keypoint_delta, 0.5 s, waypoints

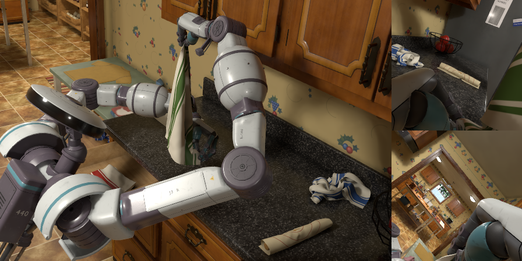R -12 480 1525, -20 73 65, -62 -61 49, 0, tips 14 54 152, 30 58 153, 6 68 156. L 72 930 1516, -19 61 -77, -95 8 31, 0, tips 18 -51 153, 29 -62 155, 6 -61 152. Base. Camera 1957, 3 47 88, 100 -6 0

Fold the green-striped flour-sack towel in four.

R500500500500500500500500500t512532485i498481490m501485493 L500500500461504513539497488t504524501i500474499m500473501 B500500500
